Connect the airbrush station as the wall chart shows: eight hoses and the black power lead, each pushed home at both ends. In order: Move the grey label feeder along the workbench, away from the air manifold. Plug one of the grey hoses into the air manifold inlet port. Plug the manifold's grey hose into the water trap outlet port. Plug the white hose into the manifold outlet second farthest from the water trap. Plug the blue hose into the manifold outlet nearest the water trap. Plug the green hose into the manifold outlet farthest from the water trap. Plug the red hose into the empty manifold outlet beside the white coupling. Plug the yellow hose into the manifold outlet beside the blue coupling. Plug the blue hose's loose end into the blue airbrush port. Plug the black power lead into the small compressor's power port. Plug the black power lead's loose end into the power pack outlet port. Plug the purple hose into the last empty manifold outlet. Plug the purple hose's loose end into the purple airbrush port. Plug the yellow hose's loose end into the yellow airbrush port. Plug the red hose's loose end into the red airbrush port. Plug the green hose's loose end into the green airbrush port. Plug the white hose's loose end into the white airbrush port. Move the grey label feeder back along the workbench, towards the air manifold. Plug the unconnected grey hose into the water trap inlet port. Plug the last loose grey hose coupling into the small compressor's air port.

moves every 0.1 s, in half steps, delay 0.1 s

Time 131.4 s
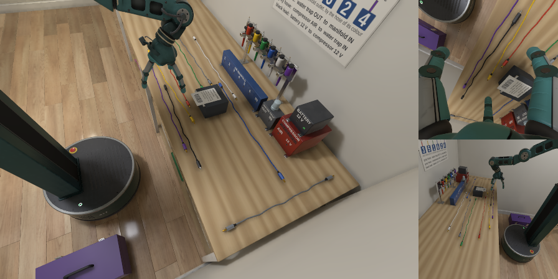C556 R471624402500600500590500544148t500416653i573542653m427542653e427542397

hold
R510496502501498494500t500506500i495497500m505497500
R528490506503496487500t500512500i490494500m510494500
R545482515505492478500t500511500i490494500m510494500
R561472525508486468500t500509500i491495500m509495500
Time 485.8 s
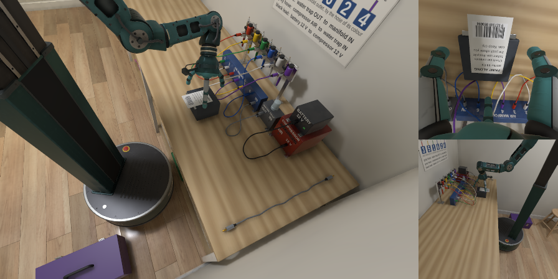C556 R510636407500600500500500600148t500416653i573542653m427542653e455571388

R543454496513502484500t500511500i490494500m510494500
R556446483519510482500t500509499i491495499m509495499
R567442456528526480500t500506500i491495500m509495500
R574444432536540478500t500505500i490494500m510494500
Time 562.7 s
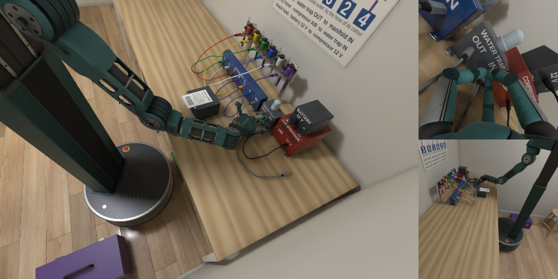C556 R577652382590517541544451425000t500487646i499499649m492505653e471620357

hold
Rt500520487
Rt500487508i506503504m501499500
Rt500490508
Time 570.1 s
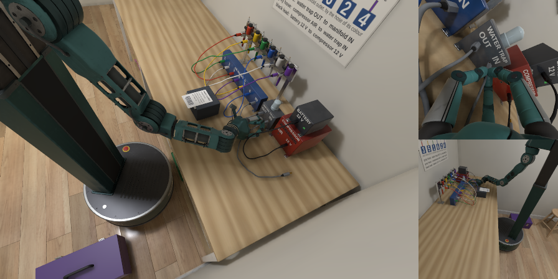C556 R572653380590517541544450425000t500491652i502501649m492505652e464624356

R513502507i468481461
R518502509
R522502511
R526502513500500500500
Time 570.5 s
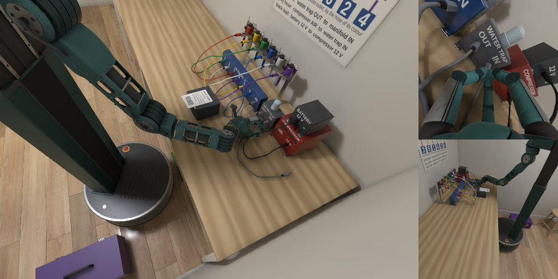C556 R572653380590518541544451425000t500492651i500500647m491505652e465624356

R530502514i468482462
R532502518
R534502519
R536502519i468482463
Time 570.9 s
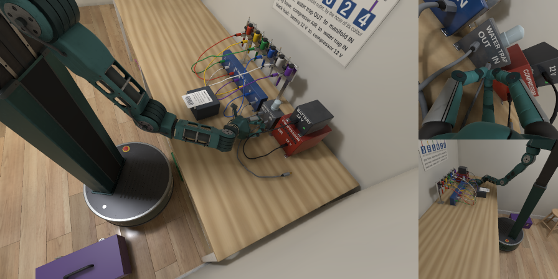C556 R572653380590518540544451425000t500491651i500500647m491505652e466623356

hold
hold
R518502509
R501502502t500535472i469482464m542476453
R500502500t500526481i478487477m534481468
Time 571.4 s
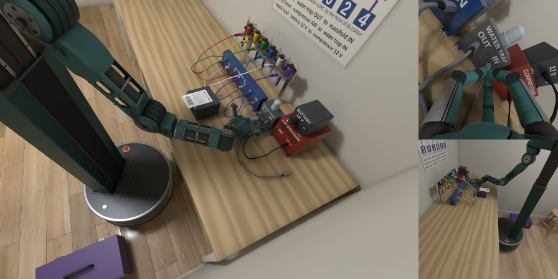C556 R572653380590518540544451425000t500491652i500500647m491505653e465623356

R500502500t500505495i499499497m511493490
Rt500490500i516509504m493504499
Rt500488501i518511505m490506500
R500502500t500489502
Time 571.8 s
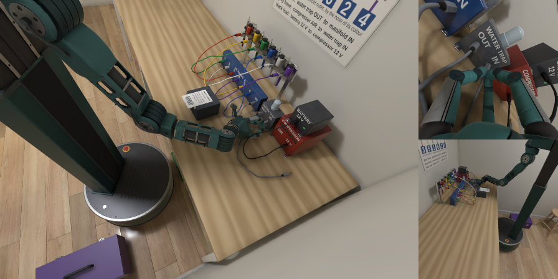C556 R572653380589517541544451425000t500488651i502501646m490506651e465624356

Rt500495501
hold
R500500500
R507502505
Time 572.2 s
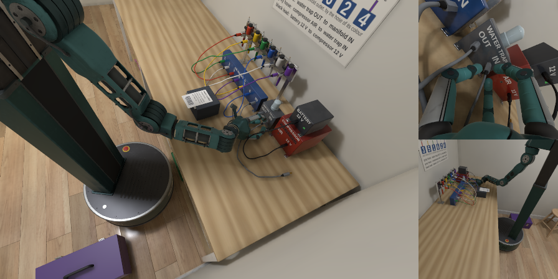C556 R572653380589518541544451425026t500478652i518510652m481511652e464624356

R512502508
R515502509
R515502509
hold
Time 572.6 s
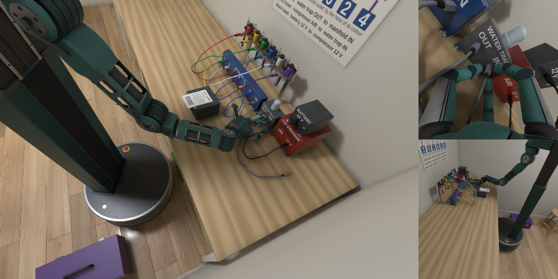C556 R574654381589518541544451425027t500478652i518510652m481511652e466623356

hold
R500500500
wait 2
Rt500505500i497498500m504498500
hold
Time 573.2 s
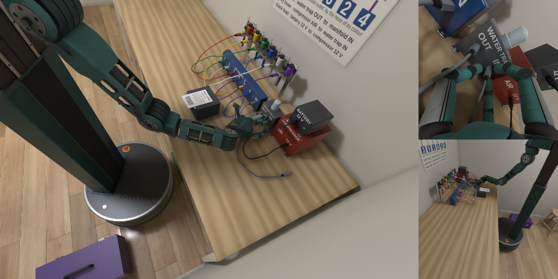C556 R575654382589518541544451425026t500478652i518510652m481511652e468622357

Rt500505500i497498500m504498500
Rt500505500i497498500m504498500
Rt500505500i497498500m504498500
Rt500505500i497498500m504498500
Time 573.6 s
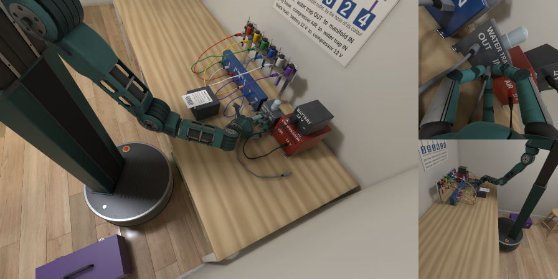C556 R575654382589518541544451425015t500485652i514508652m486508652e468622357

Rt500501500i496498500m504497500
Rt500499500m501500500
Ri496498500
Ri498499500
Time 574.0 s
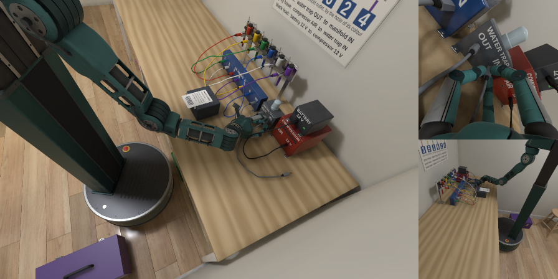C556 R575654382589518541544451425011t500486653i511506652m488507653e468622357

Rt500516492i483490489m520489488
Rt500527483i471483475m533481474
Rt500524485i472484477m530482476
Rt500527482i469482472m533481471
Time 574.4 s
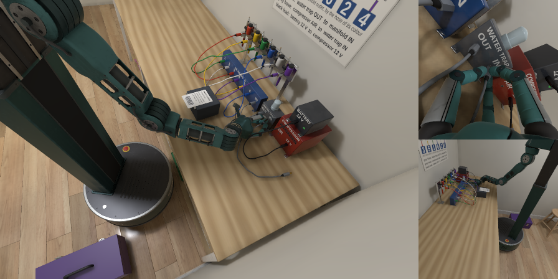C556 R575654382589517541544451425005t500489652i509505651m490506652e468622357

Rm534481470
Rt500529480i467481469m536480467
Rt500532477i464479464m539478462
Rt500534474i462478460m540477458
Rt500535472i461477457m542476455
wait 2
R503500500
R506500501
R508498504
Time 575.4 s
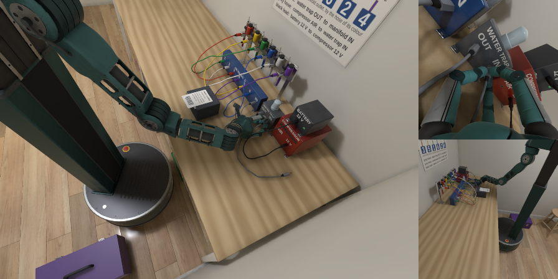C556 R575654382589517541544451425005t500489651i508505651m490506652e468622357

R512498506
R515498506
R516498507
R516498507
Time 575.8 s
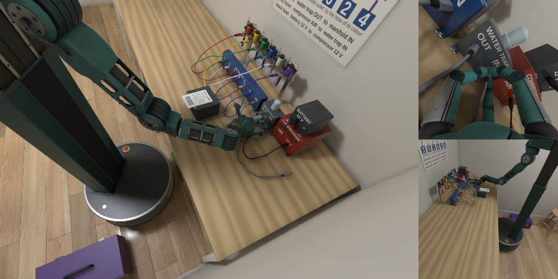C556 R576654382589518541544451425004t500489651i508505650m490506652e469621356

Ri461478459
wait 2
R516498507
R520498509
R522496511
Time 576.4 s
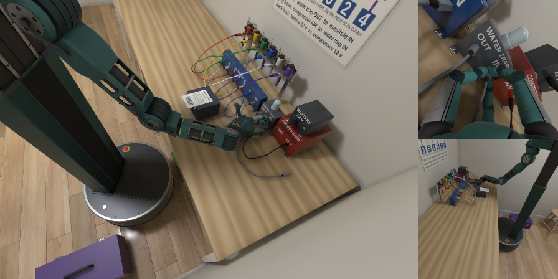C556 R576654382589518541544451425004t500490651i508505650m490506652e469621357

R522496511
R524496511
hold
hold
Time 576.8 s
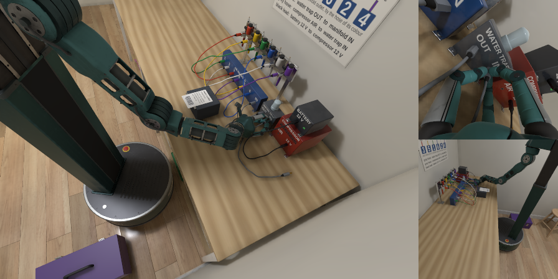C556 R577654383589518541545451425004t500490651i508505650m490506651e471620357

hold
hold
R508498504t500519489i477487483m525486482
R500500500t500500501i499500500m501500500
R497502500t500499500i501500500m499500500
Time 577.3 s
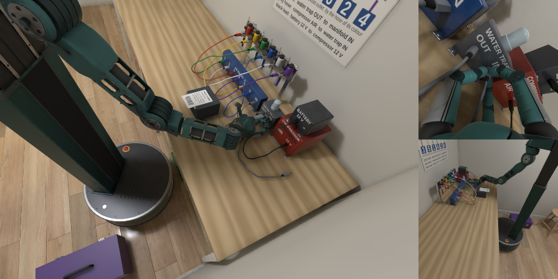C556 R577654383589518541544451425005t500489651i508505651m490506652e470620357

R496500498t500499500i501500500
R492500496t500499499i500500499m499500499
R485498494t500498499i501501499m499501499
R471490487t500491500i508505500m492505500
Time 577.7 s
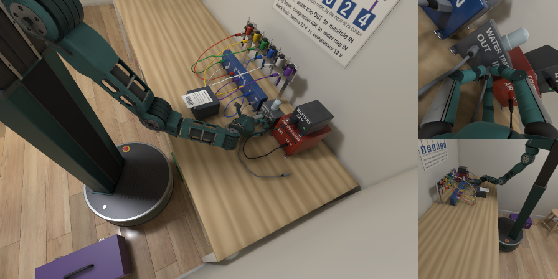C556 R576654382589518541544451425010t500486652i511506651m488507652e469621357

R460478479i510506500m491505500
R449458475i507504502
R449438472m498501500
R469420456499502506500m500500501
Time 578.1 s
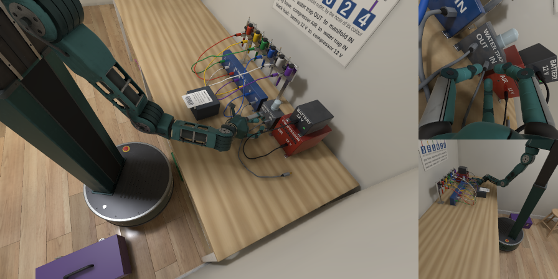C556 R568649379589518541544451425028t500478652i519511651m480512652e460626356

R496412438497506513500
R522418420494512521500
R538434404492516525500
R545452394491518528500
